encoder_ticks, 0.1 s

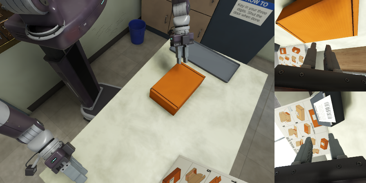R joints 78 56 44 80 -55 -60 -83, 307 -577 960, 80 -33 -50, -41 30 -86, 41. L joints -8 60 16 82 -84 -30 36, 555 3 984, 29 -54 -79, 88 47 0, 22. Torso joints 892. Base. Camera 491 -524 1519, -15 48 -86, 96 29 -1
2935,2685,2544,2959,1417,1365,1101,41,1952,2730,2233,2982,1096,1707,2460,22,892,0,0,2048

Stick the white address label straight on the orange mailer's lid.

3014,2785,2487,2842,1284,1341,1110,41,1953,2731,2232,2981,1095,1707,2461,22,892,0,0,2048
